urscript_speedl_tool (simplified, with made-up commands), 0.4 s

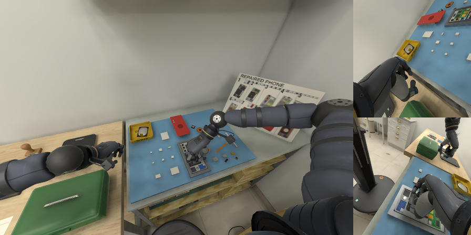R 93 522 258, 6 96 -27, -95 -3 -31, 3, tips 18 33 106, 18 61 108, 7 43 74, -10 41 66, -21 39 59. L -258 489 254, 0 100 0, -20 0 -98, 6, tips 18 -32 106, 18 -61 108, 7 -43 74, -10 -40 66, -21 -39 59. Base. Camera 1458, 0 68 73, 100 0 0

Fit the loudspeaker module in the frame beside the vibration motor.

right: speedl(in_tool([-0.176, -0.076, -0.076, 0.11, -0.40, -0.62]), a=5)
right: rq_move(222)
right: set_thumb([0.000, -0.015, 0.000])
right: set_index([0.000, 0.014, -0.002])
right: set_middle([0.000, 0.000, 0.000])
right: set_ring([0.000, 0.000, 0.000])
right: set_little([0.000, 0.000, 0.000])
left: speedl(in_tool([0.000, 0.000, 0.000, 0.00, 0.00, 0.00]), a=5)
left: rq_move(239)
left: set_thumb([0.000, 0.000, 0.000])
left: set_index([0.000, 0.000, 0.000])
left: set_middle([0.000, 0.000, 0.000])
left: set_ring([0.000, 0.000, 0.000])
left: set_little([0.000, 0.000, 0.000])
set_base([0.000, 0.000, 0.000])
